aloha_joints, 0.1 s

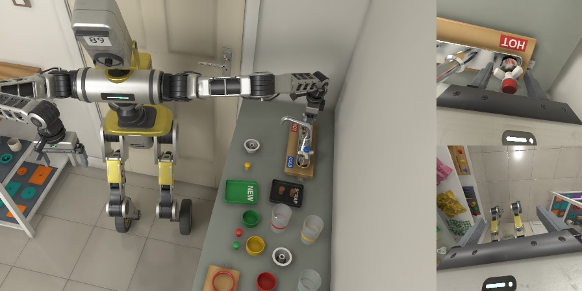R joints 120 34 -93 102 -62 98 -110, 388 -111 258, 0 0 -100, 0 -100 0, 110. L joints 138 65 79 65 57 69 -49, -27 732 71, 0 0 -100, -98 22 0, 66. Torso joints 386. Camera 1116 371 1190, -66 -1 -75, -3 100 2
[2.414, 1.137, 1.384, 1.134, 0.989, 1.204, -0.847, 0.60, 2.096, 0.590, -1.626, 1.788, -1.090, 1.707, -1.921, 1.00, 0.386]

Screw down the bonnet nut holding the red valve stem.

[2.347, 1.142, 1.399, 1.135, 1.039, 1.228, -0.409, 0.60, 2.096, 0.590, -1.626, 1.788, -1.090, 1.708, -1.921, 1.00, 0.386]
